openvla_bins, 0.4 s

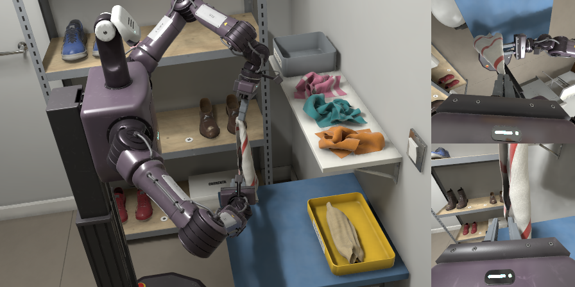R 76 133 1717, 4 -39 92, 100 -6 -7, 21. L 85 -88 1626, -19 92 34, -26 29 -92, 2. Base. Camera 1207, -9 -82 -57

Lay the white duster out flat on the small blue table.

129 124 139 128 128 128 48 128 128 128 128 128 128 0 128 128 128
